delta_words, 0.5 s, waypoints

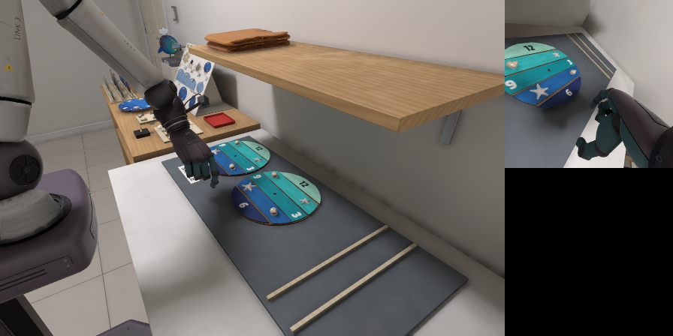R -143 403 621, 0 100 0, 68 0 -73, 42, tips 15 7 118, 15 86 119, 6 43 74, -10 41 66, -21 39 59. Base. Camera 492, -2 52 86, 100 4 0

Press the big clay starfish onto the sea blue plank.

done
